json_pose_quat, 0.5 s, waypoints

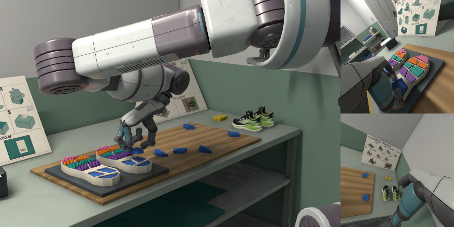R 651 -183 335, 0 0 -100, 100 0 0, 119, tips 21 -14 152, 30 130 154, 6 130 155. L 469 393 77, 1 -1 -100, 16 -99 1, 15, tips 24 -33 134, 26 -81 135, 9 -56 79. Base. Camera -872 719 539, 92 -30 -24, -31 -95 0
{"right": {"position": [0.651, -0.183, 0.335], "rotation": [0.001, 0.707, 0.707, 0.001], "gripper": 0.119, "thumb": [0.021, -0.014, 0.152], "index": [0.030, 0.130, 0.154], "middle": [0.006, 0.130, 0.155]}, "left": {"position": [0.469, 0.393, 0.077], "rotation": [0.004, 0.997, 0.079, 0.003], "gripper": 0.015, "thumb": [0.024, -0.033, 0.134], "index": [0.026, -0.081, 0.135], "middle": [0.009, -0.056, 0.079]}, "base": [0.000, 0.000, 0.000]}

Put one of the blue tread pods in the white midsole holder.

{"right": {"position": [0.651, -0.183, 0.333], "rotation": [0.000, 0.707, 0.707, 0.000]}, "left": {"position": [0.444, 0.424, 0.071], "rotation": [0.001, 0.991, 0.134, -0.001], "gripper": 0.000, "thumb": [0.024, -0.037, 0.132], "index": [0.027, -0.075, 0.133], "middle": [0.009, -0.055, 0.080]}}
